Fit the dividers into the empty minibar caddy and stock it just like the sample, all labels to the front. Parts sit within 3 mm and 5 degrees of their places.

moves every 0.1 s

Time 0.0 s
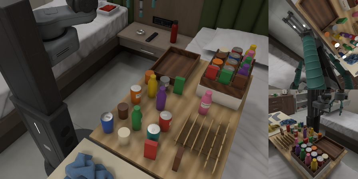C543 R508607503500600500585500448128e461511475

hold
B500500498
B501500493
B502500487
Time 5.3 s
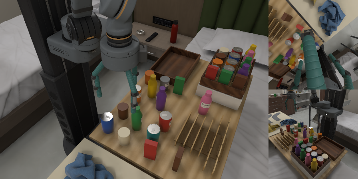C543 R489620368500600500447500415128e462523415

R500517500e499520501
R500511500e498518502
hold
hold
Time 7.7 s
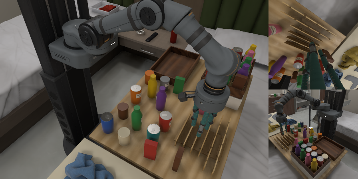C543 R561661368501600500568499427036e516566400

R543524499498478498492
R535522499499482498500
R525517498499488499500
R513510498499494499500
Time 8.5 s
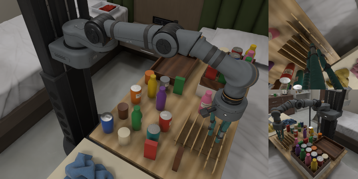C543 R577671368502600499586497449028e527588401

hold
R501509499
R501520498
R501525498
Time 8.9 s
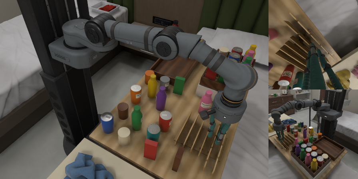C543 R577675367502600499586498449028e528592401

R502522499499500500472
R501513499
R501505500
hold
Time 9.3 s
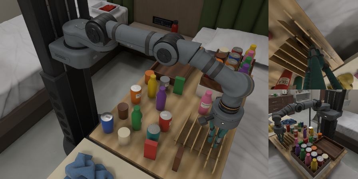C543 R578682367502600498586497449013e528596401

hold
hold
R500487500
R500473501
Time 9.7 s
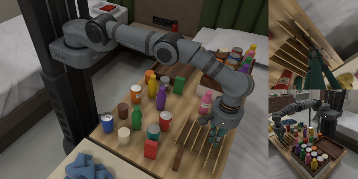C543 R578680367502600498586497449009e528595401

R498459503
R496452505
R493450510
R489452517
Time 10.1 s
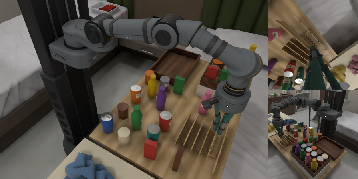C543 R577661369503600497586496449009e526579403

R484457526
R479464533
R475474539501500502500
R474482543
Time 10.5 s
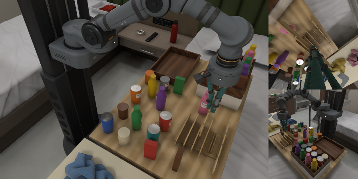C543 R570646380503600497586496449009e516556411

R478490547
R482495551
R487499553
R491502553
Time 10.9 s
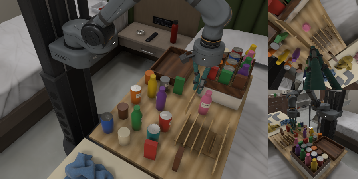C543 R561642404502600497586497449009e509544423

R494504553501500502500
R496506553
R498507553501501501500
R500508552e503500523
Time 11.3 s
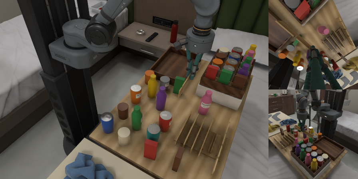C543 R560644424501600498586498448009e509541435

R502509552
R502510552
R503510552
R504510552501500500500
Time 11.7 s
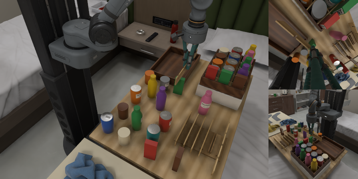C543 R561648447501600498585499448009e512542447

R504511552
R505511551501500500500
R505513551
R504516550
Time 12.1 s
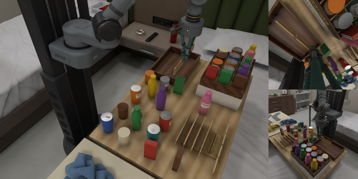C543 R563654473500600499585500448009e518545460

R504521547
R504526542501500500500
R503528529
R501525514
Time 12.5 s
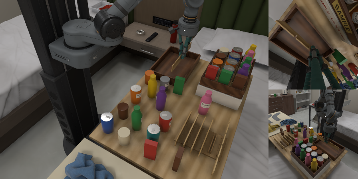C543 R565665490499600499585500448009e524553473

R500515504
hold
hold
hold
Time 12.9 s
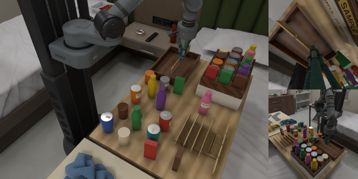C543 R565668491500600500585500448009e526555474

R502507500
R503514500
R503519500500501499500
R501520500
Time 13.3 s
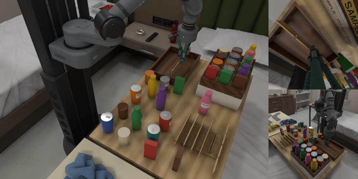C543 R566674491500600500585500447009e528558475

R499521500500500500500
R500521500
R501515500
R500506500
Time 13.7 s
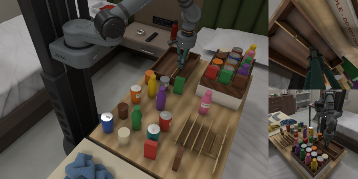C543 R566682491499600499585500447009e531563477

hold
R500501500501500499513
hold
hold
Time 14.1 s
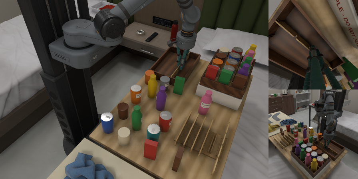C543 R566682491500600499585499447017e531563477

hold
hold
hold
R500488500
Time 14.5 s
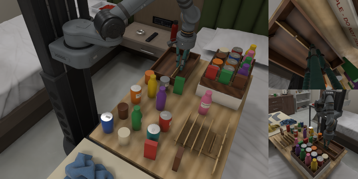C543 R566682491500600500585500447022e531563476

R500475499
R500464495500503500500
R499460489500508500500
R499462476499516500500
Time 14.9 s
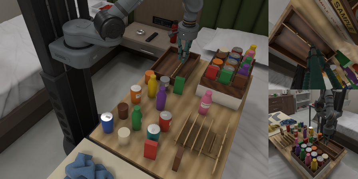C543 R566666488501600500580499440022e525554473

R498469463499525500500
R498479454500531500500
R498487449500533499500
R498493448500534499500
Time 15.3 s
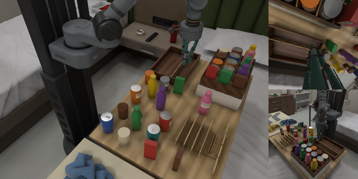C543 R565657468502600499545498410022e519546460

R498495448500535499503
R498497448499535499500
R498497447499535499500
R498497448500535498500
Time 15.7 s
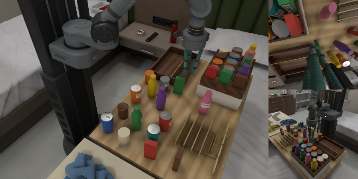C543 R563656445503600498492498400025e516544447

R499498448501535498500
R500499448501535498500
R502500448500536498500
R504500448500536498500
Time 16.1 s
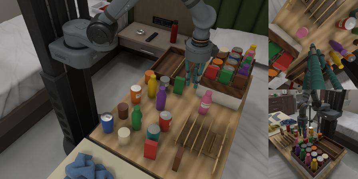C543 R563655422505600497441501419025e515544434

R504502448501536498500
R507503449501536498500
R509505449501537497500
R513508451501537497500
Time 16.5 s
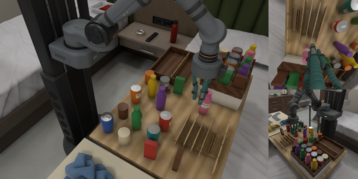C543 R566657399506600497407505463025e516549422

R516510453501536497503
R521513455501535497500
R525517457501535497500
R527519459501534497500
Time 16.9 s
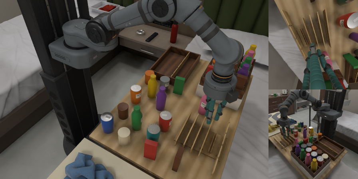C543 R575663380507600496402508517028e523562411

R527520462500533497500
R523518469500526497500
R517516479500518497500
R510509489500509498500
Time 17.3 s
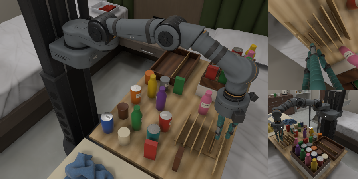C543 R582671368508600495414510550028e529583404

R505503497499503499500
R502500500499500499500
hold
hold
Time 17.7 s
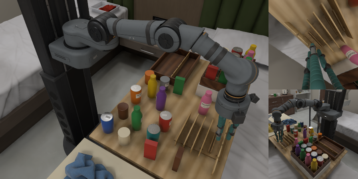C543 R583671367509599494415511551028e529585404

R502510499
R503521499
R504525498499500500500
R504523498499500499472
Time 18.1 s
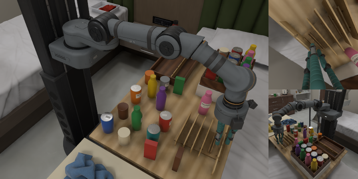C543 R584679367509599494414511551028e530592404

R502514499
R501505499
hold
hold
